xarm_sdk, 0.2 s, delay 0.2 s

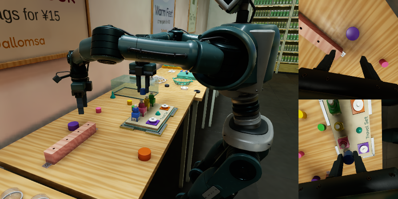R 383 91 1006, -1 -1 -100, -99 -11 2, 27. L 569 280 950, 0 1 -100, 58 -81 -1, 67. Base. Camera -37 808 1283, 44 -82 -36, -88 -48 1
right.set_servo_cartesian([382.5, 90.5, 1006.4, 179.1, -0.7, -83.6])
right.set_gripper_position(210)
left.set_servo_cartesian([569.0, 280.1, 949.9, -179.2, -0.3, 35.7])
left.set_gripper_position(515)
base.move(0.0, 0.0, 0.0)

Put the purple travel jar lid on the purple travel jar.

right.set_servo_cartesian([392.4, 139.7, 990.3, 179.1, -0.3, -83.7])
right.set_gripper_position(165)
left.set_servo_cartesian([607.0, 309.7, 914.2, -178.9, -0.9, 58.9])
